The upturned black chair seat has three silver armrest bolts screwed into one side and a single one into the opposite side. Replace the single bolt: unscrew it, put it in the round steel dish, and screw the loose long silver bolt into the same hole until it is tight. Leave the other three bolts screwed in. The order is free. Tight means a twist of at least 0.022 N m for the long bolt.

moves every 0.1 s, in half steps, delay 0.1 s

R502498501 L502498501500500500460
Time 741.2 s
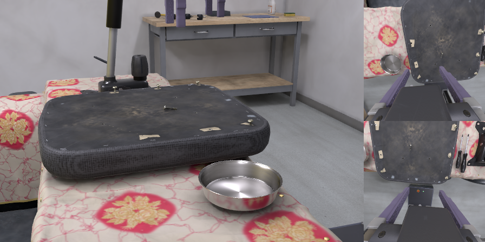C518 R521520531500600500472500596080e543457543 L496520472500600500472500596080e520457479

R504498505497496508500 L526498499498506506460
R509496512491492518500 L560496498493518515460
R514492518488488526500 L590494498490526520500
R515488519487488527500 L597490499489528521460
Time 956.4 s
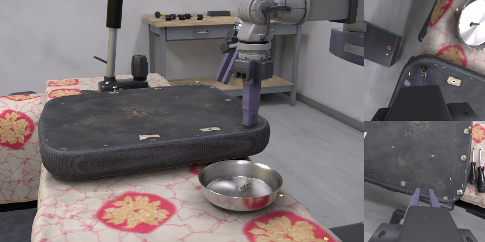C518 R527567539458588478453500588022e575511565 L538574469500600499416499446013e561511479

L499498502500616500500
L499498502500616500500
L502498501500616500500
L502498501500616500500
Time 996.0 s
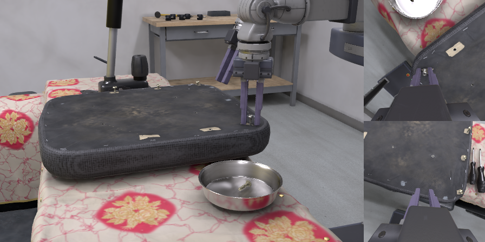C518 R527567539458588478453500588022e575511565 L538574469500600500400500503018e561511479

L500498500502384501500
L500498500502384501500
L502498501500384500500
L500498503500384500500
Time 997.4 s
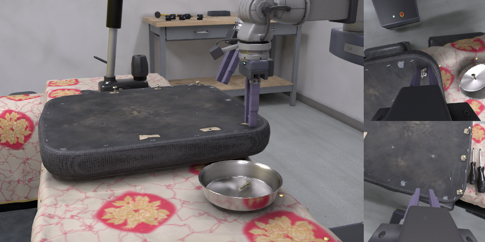C518 R527567539458588478453500588022e575511565 L538574469500600500517500401018e561511478

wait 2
L500498500499502502492
L500498500499512502500
L500498500500550500500
L500498500500590500500
L500498500500610500500
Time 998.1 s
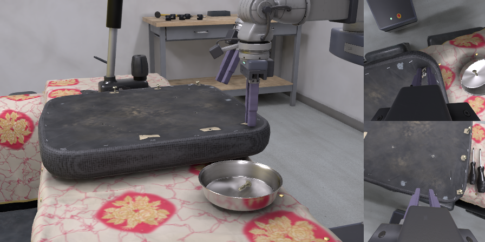C518 R527567539458588478453500588022e575511565 L538574469500600500493500400013e561511478

L500498500498616499500
L500498500498616499497
L500498503500616500497
L500498503500616500497
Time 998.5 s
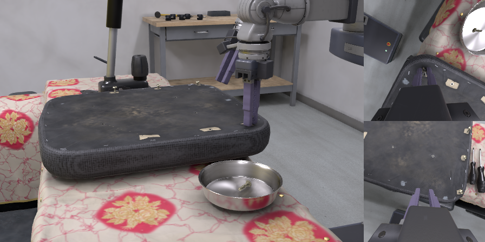C518 R527567539458588478453500588022e575511565 L538574469500600500422500437012e561511479

L500498503500618500497
L502498501500616500497
L502498501500614500500
L502498501500616500500
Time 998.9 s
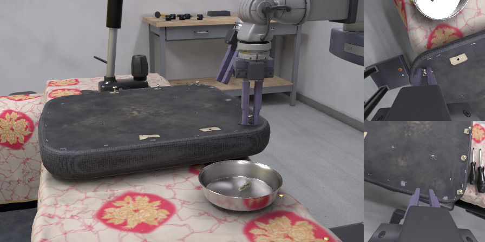C518 R527567539458588478453500588022e575511565 L538574469500600500401500515012e561511478

L502498501498618499500
L502498501498618499500
L500498503500616500500
L502498501500616500500
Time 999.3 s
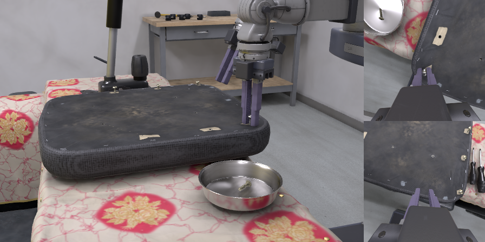C518 R527567539458588478453500588022e575511565 L537574469500600500445500584012e561511479

L502498501500616500500
L502498501498616499500
L502498501498616499500
L502498501500616500500
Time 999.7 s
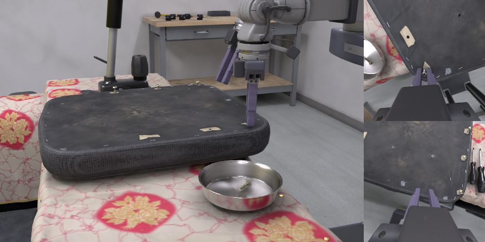C518 R527567539458588478453500588022e575511565 L538574469500600500525500597012e561511479

L500498500500616500500
L500498500500618500500
L502498501500616500500
L502498501500614500500
